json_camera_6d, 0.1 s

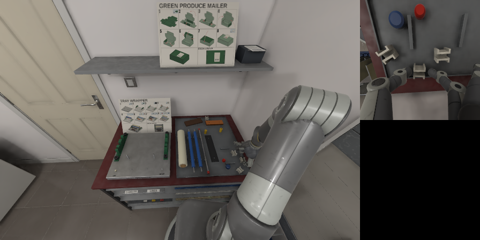R 444 271 842, 0 69 72, 4 -72 69, 40, tips 0 -33 176, 30 125 157, 0 31 178, -30 125 157. Base. Camera 816, 0 -72 -69
{"arm": {"position": [0.444, 0.271, 0.842], "rotation": [-0.999, -0.027, 0.029, 0.040, -0.723, 0.690], "gripper": 0.040, "thumb": [0.000, -0.033, 0.176], "index": [0.030, 0.125, 0.157], "middle": [0.000, 0.031, 0.178], "ring": [-0.030, 0.125, 0.157]}, "base": [0.000, 0.000, 0.000]}

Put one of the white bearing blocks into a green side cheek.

{"arm": {"position": [0.444, 0.272, 0.843], "rotation": [-0.999, -0.026, 0.030, 0.039, -0.724, 0.689], "gripper": 0.040, "thumb": [0.000, -0.033, 0.176], "index": [0.030, 0.125, 0.157], "middle": [0.000, 0.031, 0.177], "ring": [-0.030, 0.125, 0.157]}, "base": [0.000, 0.000, 0.000]}
